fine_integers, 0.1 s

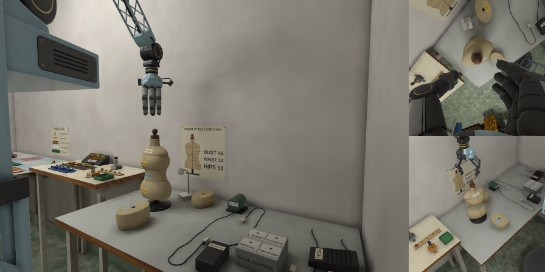R 697 8 473, 0 0 -100, -91 -42 0, 79, tips 0 -52 176, 30 50 178, 0 50 179, -30 50 178. Camera -273 -475 415, 97 23 -6, 23 -97 0
69687,787,47337,26444,-16891,-30,7916,0,-5243,17600,3034,5027,17796,0,5003,17859,-3034,5020,17834

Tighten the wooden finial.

69684,822,47501,26437,-16868,-46,7999,0,-5295,17602,3034,5067,17798,0,5043,17861,-3034,5060,17836
